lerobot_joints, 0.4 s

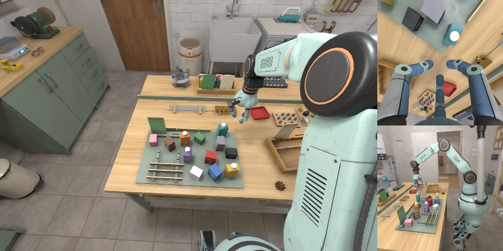R joints 0 27 89 -1 58 -4, 524 -4 162, -3 -2 -100, 100 8 -3, 32, tips 0 -24 147, 20 12 146, -21 12 146. Torso joints 288. Base. Camera 47 214 683, 62 3 -78, 5 -100 0
{"j1.pos": 0.0, "j2.pos": 27.4, "j3.pos": 89.1, "j4.pos": -1.2, "j5.pos": 58.1, "j6.pos": -4.2, "grip.pos": 22, "thumb_x.pos": 0.0, "thumb_y.pos": -24.1, "thumb_z.pos": 146.5, "index_x.pos": 20.2, "index_y.pos": 11.6, "index_z.pos": 146.3, "middle_x.pos": -20.9, "middle_y.pos": 11.7, "middle_z.pos": 146.4, "t1.pos": 288.1, "forward.pos": 0.0, "left.pos": 0.0, "turn_left.pos": 0.0}

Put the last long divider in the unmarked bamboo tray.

{"j1.pos": -10.0, "j2.pos": 30.3, "j3.pos": 87.5, "j4.pos": -1.8, "j5.pos": 56.2, "j6.pos": 7.8, "grip.pos": 22, "thumb_x.pos": 0.0, "thumb_y.pos": -24.4, "thumb_z.pos": 146.5, "index_x.pos": 20.3, "index_y.pos": 11.6, "index_z.pos": 146.2, "middle_x.pos": -20.3, "middle_y.pos": 11.7, "middle_z.pos": 146.3, "t1.pos": 288.1, "forward.pos": -0.1, "left.pos": -0.2, "turn_left.pos": 0.0}
